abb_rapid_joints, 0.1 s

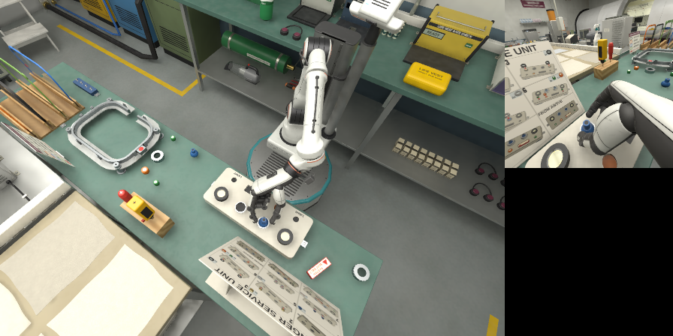R joints -28 -3 110 -68 54 117, 658 178 88, 55 32 -77, 51 -86 1, 22, tips 21 36 176, 21 97 178, 9 62 101, -14 58 91, -31 56 81. Torso joints 272. Base. Camera 902 294 926, -41 -28 -87, -58 81 1
MoveAbsJ [-28.2,-3.3,110.3,-68.1,53.6,116.7], vmax, fine, tool0;
g_MoveTo 22.2;
Set_thumb [21.4,35.9,176.3];
Set_index [21.5,97.2,178.2];
Set_middle [9.1,61.5,101.0];
Set_ring [-14.5,58.2,91.2];
Set_little [-30.6,56.2,81.3];
Set_torso [271.7];
Set_base [0.0,0.0,0.0];

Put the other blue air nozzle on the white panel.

MoveAbsJ [-27.8,-4.2,109.2,-66.9,54.7,114.0], vmax, fine, tool0;
g_MoveTo 22.3;
Set_thumb [20.8,35.6,176.3];
Set_index [21.3,96.6,178.1];
Set_middle [9.1,61.5,104.0];
Set_ring [-14.4,57.2,93.2];
Set_little [-30.6,56.2,84.3];
Set_base [0.0,0.1,0.0];
